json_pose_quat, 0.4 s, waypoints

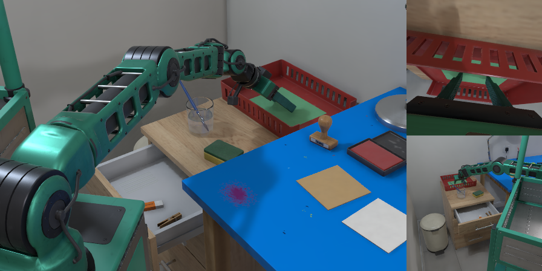R 575 886 135, 50 50 -71, -70 71 0, 70. Camera 680 -633 1013, -19 81 -55, 98 20 -4
{"arm": {"position": [0.575, 0.886, 0.135], "rotation": [0.355, -0.352, 0.854, 0.145], "gripper": 0.070}}

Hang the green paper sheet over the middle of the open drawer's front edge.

{"arm": {"position": [0.575, 0.885, 0.127]}}
